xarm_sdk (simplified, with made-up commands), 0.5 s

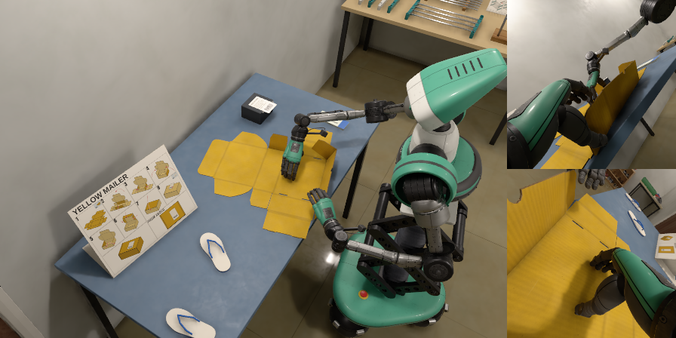R 513 -26 16, 1 1 -100, -4 100 1, 80, tips 15 -2 124, 21 93 126, 4 93 125, -12 95 122, -28 96 106. L 359 143 58, 45 -60 -67, -41 53 -74, 80, tips 15 0 124, 21 -94 125, 4 -95 125, -12 -95 122, -28 -95 107. Base. Camera 207 1252 1462, 24 -62 -74, -93 -37 0
right.set_servo_cartesian([512.9, -26.3, 16.4, 179.6, 0.5, -177.5])
right.set_gripper_position(707)
right.move_thumb(15.4, -1.8, 124.4)
right.move_index(21.0, 93.1, 125.5)
right.move_middle(4.4, 92.8, 124.5)
right.move_ring(-12.5, 94.7, 121.8)
right.move_little(-28.0, 96.0, 106.5)
left.set_servo_cartesian([359.0, 142.8, 58.1, -131.9, -0.3, -142.9])
left.set_gripper_position(707)
left.move_thumb(14.9, 0.3, 124.3)
left.move_index(21.0, -94.4, 124.9)
left.move_middle(4.0, -94.6, 125.4)
left.move_ring(-12.5, -94.9, 121.6)
left.move_little(-28.0, -95.4, 106.9)
base.move(0.0, 0.0, 0.0)

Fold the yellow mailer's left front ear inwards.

right.set_servo_cartesian([512.4, -28.4, 4.4, 180.1, 0.0, -177.6])
right.set_gripper_position(694)
right.move_thumb(15.3, 0.2, 124.8)
right.move_index(21.1, 94.1, 125.5)
right.move_middle(4.4, 93.1, 125.7)
right.move_ring(-12.5, 94.9, 121.8)
left.set_servo_cartesian([378.4, 145.9, 58.9, -131.9, -0.3, -143.5])
left.set_gripper_position(708)
left.move_thumb(15.0, 1.0, 124.1)
left.move_index(21.0, -93.6, 125.7)
left.move_middle(3.9, -95.1, 125.4)
left.move_ring(-12.5, -94.7, 121.6)
left.move_little(-28.1, -95.9, 106.6)
